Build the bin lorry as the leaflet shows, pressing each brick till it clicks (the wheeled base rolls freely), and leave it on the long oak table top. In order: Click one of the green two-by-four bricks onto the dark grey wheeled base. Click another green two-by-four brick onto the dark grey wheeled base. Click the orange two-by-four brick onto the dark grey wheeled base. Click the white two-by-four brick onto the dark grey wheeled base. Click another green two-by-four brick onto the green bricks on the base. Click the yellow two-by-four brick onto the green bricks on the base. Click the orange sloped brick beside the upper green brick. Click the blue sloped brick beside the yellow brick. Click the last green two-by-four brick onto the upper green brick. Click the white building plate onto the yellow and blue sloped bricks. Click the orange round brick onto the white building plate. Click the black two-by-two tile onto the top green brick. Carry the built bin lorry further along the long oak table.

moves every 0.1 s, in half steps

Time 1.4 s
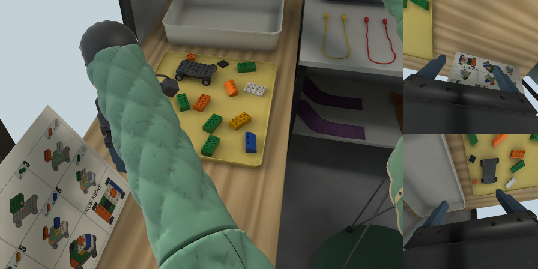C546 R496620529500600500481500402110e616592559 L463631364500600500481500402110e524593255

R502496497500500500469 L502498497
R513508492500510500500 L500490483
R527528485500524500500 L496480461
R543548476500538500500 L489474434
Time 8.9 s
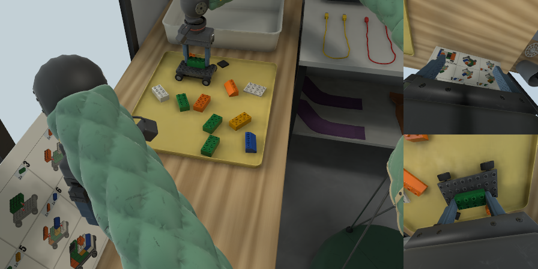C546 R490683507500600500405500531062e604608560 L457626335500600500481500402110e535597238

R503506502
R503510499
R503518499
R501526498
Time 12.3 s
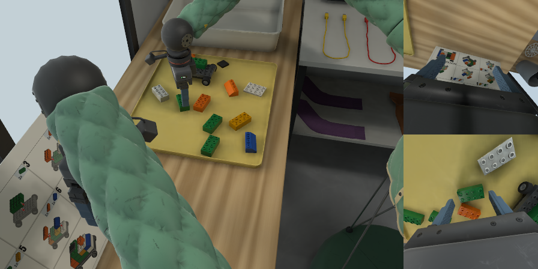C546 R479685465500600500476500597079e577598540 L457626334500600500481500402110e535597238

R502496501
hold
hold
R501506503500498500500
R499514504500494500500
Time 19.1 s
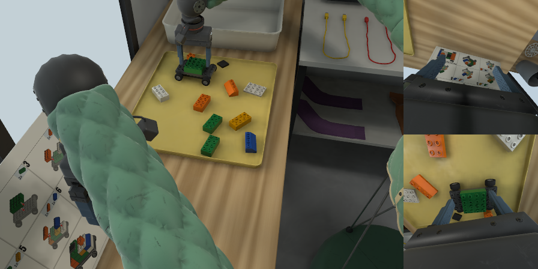C546 R489677496500600500401500513079e599606557 L457626335500600500481500402110e535597238

R511502437500428500500e465502483
R511508435500426500500e465504483
R513512436500426500500
R514512437500426500500
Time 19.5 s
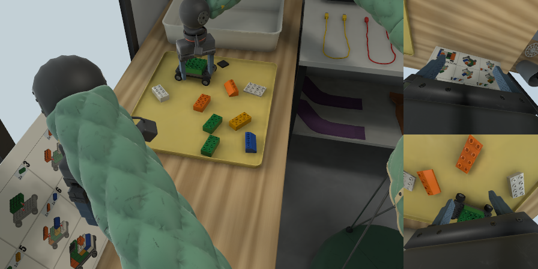C546 R491680482500600500408500460079e595606554 L457626334500600500481500402110e535597238

R514514437500426500500
R513516439500426500500e460510480
R512518440498430499500e460510480
R511514445498436499500e462512481
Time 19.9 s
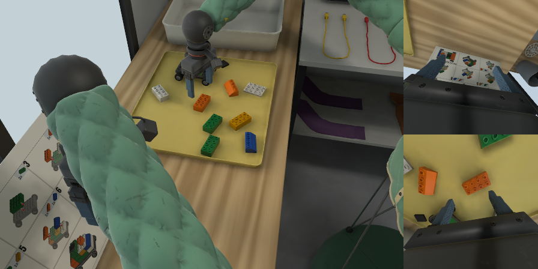C546 R493683469500600500441500419079e589607551 L457626334500600500481500402110e535597238

R508510460500452500500e470510484
R506508473500468500500e474506485
R505502486499484502500
hold
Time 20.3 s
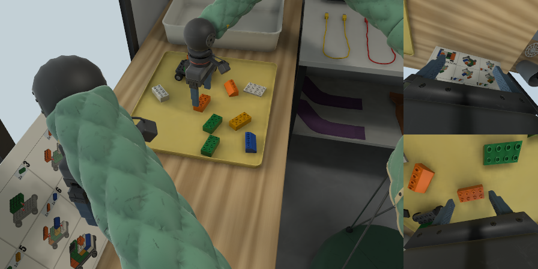C546 R494685464500600500459500409079e585608549 L457626334500600500481500402110e535597238

hold
hold
R503516499500502500500
R501532498500504500500
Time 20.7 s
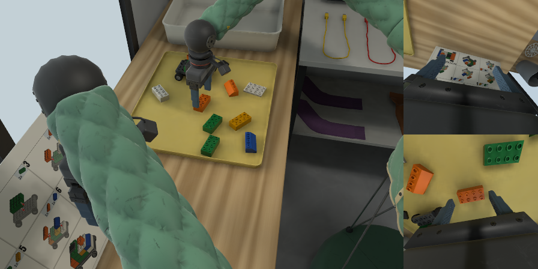C546 R494686464500600500459500409079e585608550 L457626334500600500481500402110e535597238

R501534498
R502522501500502500500
R503510499
R503502499
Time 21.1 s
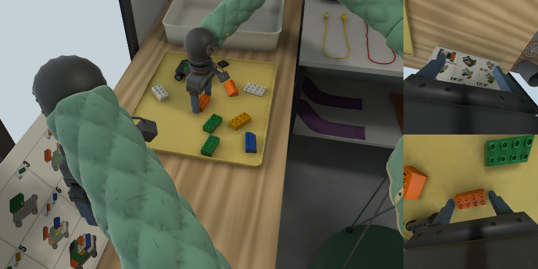C546 R494692464500600500457500410079e584611550 L457626334500600500481500402110e535597238

hold
hold
R502496501500500500471
hold
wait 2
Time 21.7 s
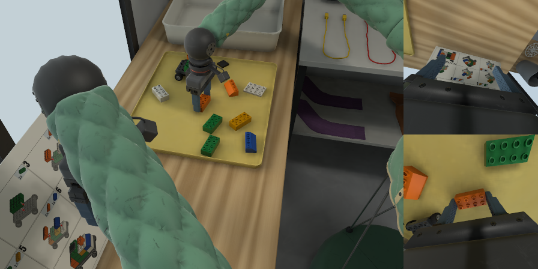C546 R494692464500600500457500410063e584611550 L457626334500600500481500402110e535597238

hold
hold
R502494501
R503470507
R506444516500498500500
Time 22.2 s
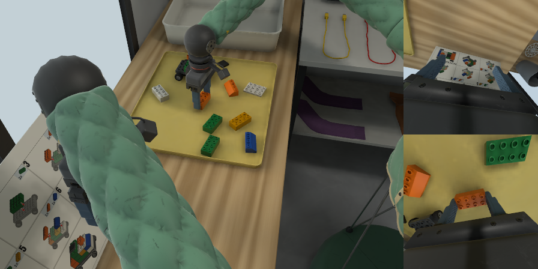C546 R494688465500600500457500410062e585610550 L457626334500600500481500402110e535597238

R511432544500494500500e528480512
R515434573500492500500
R519448593500492500500
R522464602500490500500
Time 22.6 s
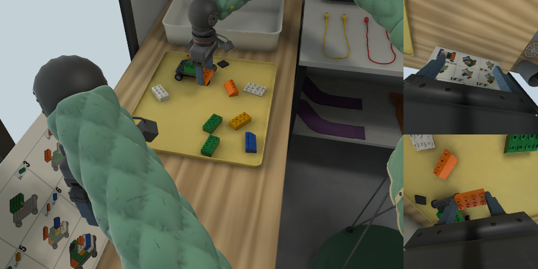C546 R497677478500600500462500408062e596608556 L457626334500600500481500402110e535597238

R521480600500490500500e553516529
R519490588501490498500e543514522
R515500566501492498500e529512515
R509508540
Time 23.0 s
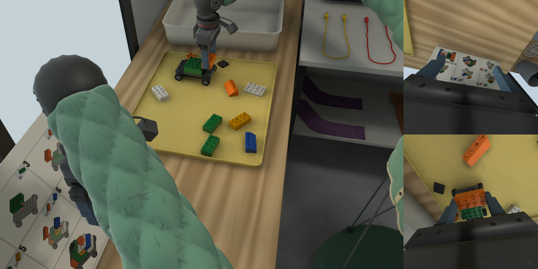C546 R501676498501600499469499405062e609611562 L457626335500600500481500402110e535597238

R505506518502498501500
hold
hold
R501496498
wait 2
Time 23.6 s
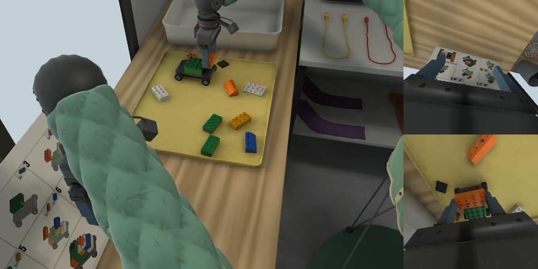C546 R501676499500600500469500405062e610612563 L457626335500600500481500402110e535597238

hold
R501496496
hold
hold
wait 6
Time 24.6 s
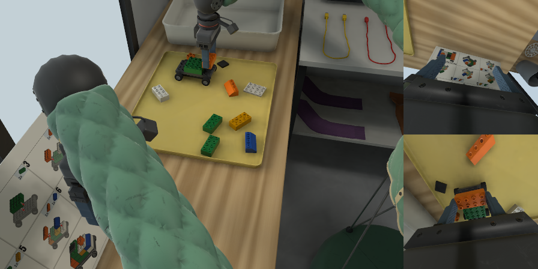C546 R501676499500600500469500405062e610612563 L457626335500600500481500402110e535597238

R503506502
R502516504
R501524503
R499524502
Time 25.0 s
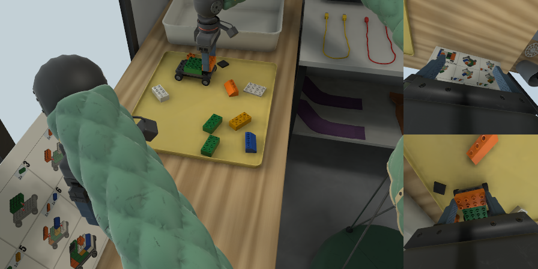C546 R500680500500600500469500405062e610613563 L457626335500600500481500402110e535597238

R500518500
R500510500
R501504498
R501502498
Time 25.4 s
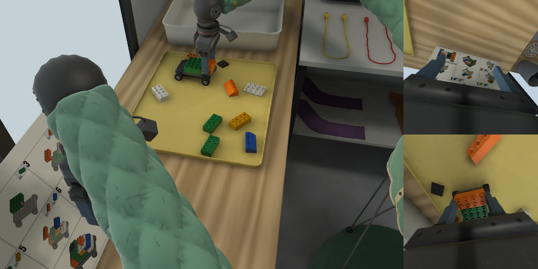C546 R500683500500600500469500405062e609614563 L457626335500600500481500402110e535597238

R502500501
R502502504
R503506502
R502512501
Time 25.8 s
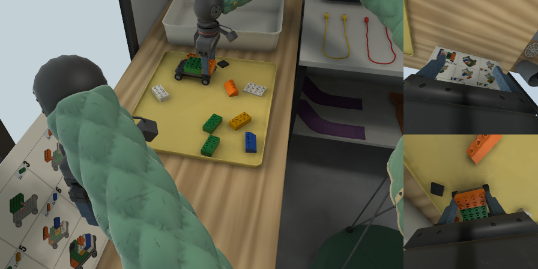C546 R500683500500600500469500405062e609615563 L457626334500600500481500402110e535597238

R502520501
R503526499
R504526501
hold
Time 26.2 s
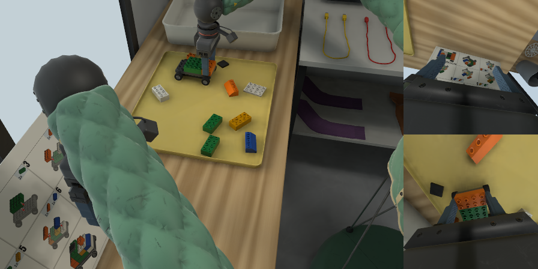C546 R500684500500600500469500405062e609615563 L457626334500600500481500402110e534597238

hold
hold
hold
hold
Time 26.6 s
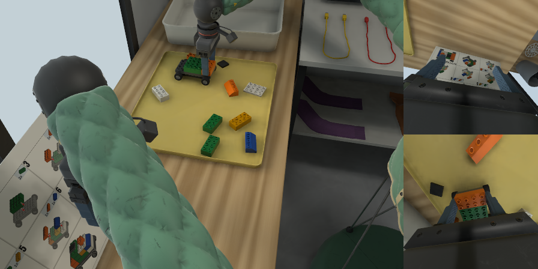C546 R500684500500600500469500405062e609615563 L457626334500600500481500402110e534597238

hold
R504510501500500500506e489498495
R504498501500500500513
R503496499
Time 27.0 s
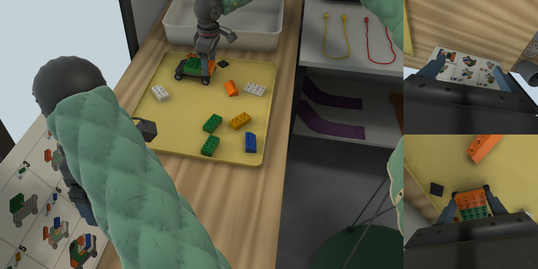C546 R500684500500600500469500405075e609614563 L457627335500600500481500402110e534597238

R503496499
R503494499500500500500
R503490499500500500504
R501468498500502500500
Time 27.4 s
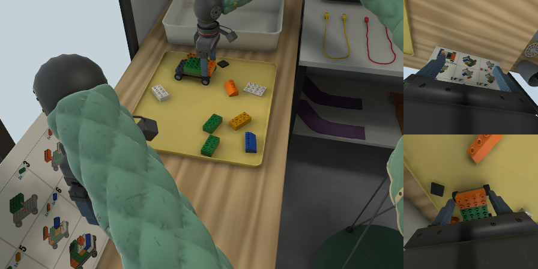C546 R500683500500600500469500405079e609614563 L457626335500600500481500402110e535597238

R496450495500510500500
R480456486500534500500
R465476476500560500500e448478474
R456492472500572500500e441476469
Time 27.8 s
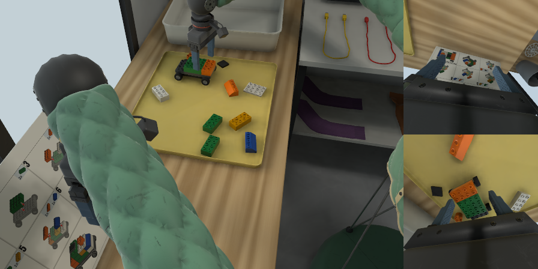C546 R495676497500600500441500419079e605610561 L457626335500600500481500402110e535597238

R455496474500572500500
R458498473500572500500
R457498471502576501500
R456502472502576501500e440484464
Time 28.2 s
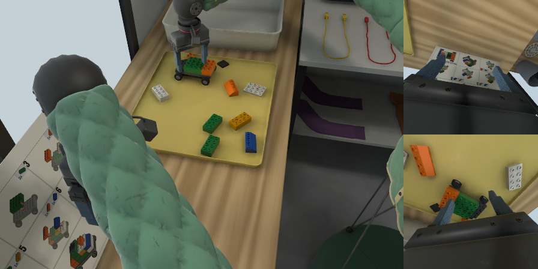C546 R485676491500600500408500461079e595607555 L457626335500600500481500402110e535597238

R456504472500574500500
R457504475500572500500
R457506475501572503500
R458508473501574503500e446494463
